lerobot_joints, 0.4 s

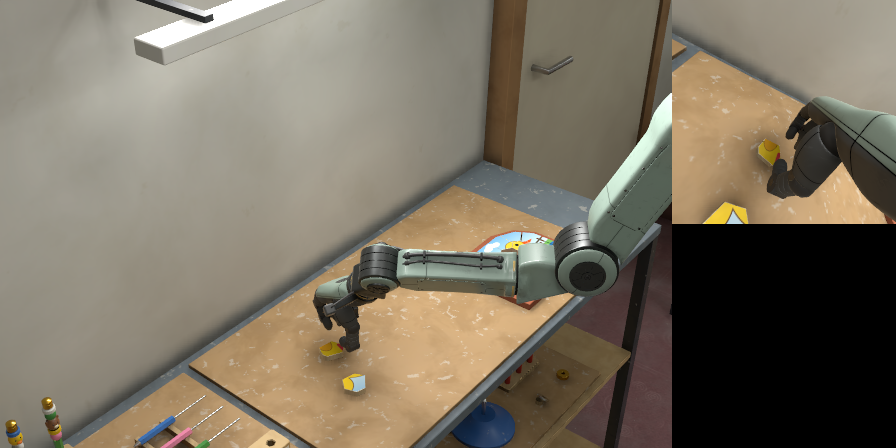R joints -34 19 70 -31 -67 58, 623 268 46, 0 0 -100, 96 -30 0, 25, tips 22 26 129, 22 87 131, 8 52 89, -14 49 80. Torso joints 778. Base. Camera -359 1302 1227, 58 -61 -54, -74 -68 -2
{"j1.pos": -34.2, "j2.pos": 19.1, "j3.pos": 69.7, "j4.pos": -30.7, "j5.pos": -67.0, "j6.pos": 58.1, "grip.pos": 21, "thumb_x.pos": 22.4, "thumb_y.pos": 25.8, "thumb_z.pos": 128.8, "index_x.pos": 22.1, "index_y.pos": 86.8, "index_z.pos": 130.9, "middle_x.pos": 8.2, "middle_y.pos": 52.1, "middle_z.pos": 89.0, "ring_x.pos": -13.7, "ring_y.pos": 48.6, "ring_z.pos": 79.9, "t1.pos": 778.3, "forward.pos": 0.0, "left.pos": 0.0, "turn_left.pos": 0.0}

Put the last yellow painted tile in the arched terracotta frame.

{"j1.pos": -35.2, "j2.pos": 21.6, "j3.pos": 62.4, "j4.pos": -32.0, "j5.pos": -63.2, "j6.pos": 61.3, "grip.pos": 21, "thumb_x.pos": 22.4, "thumb_y.pos": 26.0, "thumb_z.pos": 128.8, "index_x.pos": 22.0, "index_y.pos": 86.7, "index_z.pos": 130.9, "middle_x.pos": 8.2, "middle_y.pos": 52.9, "middle_z.pos": 88.3, "ring_x.pos": -13.7, "ring_y.pos": 48.6, "ring_z.pos": 80.0, "t1.pos": 778.3, "forward.pos": 0.0, "left.pos": 0.0, "turn_left.pos": 0.0}
